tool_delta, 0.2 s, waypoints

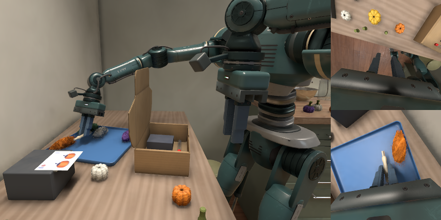R -305 288 711, -15 91 -39, -94 -1 35, 12. L 135 139 362, -1 100 1, -9 -1 100, 30. Base. Camera 337, 1 26 97, 100 -2 0

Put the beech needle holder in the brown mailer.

R506499439501500499497 L500500499 B500500500
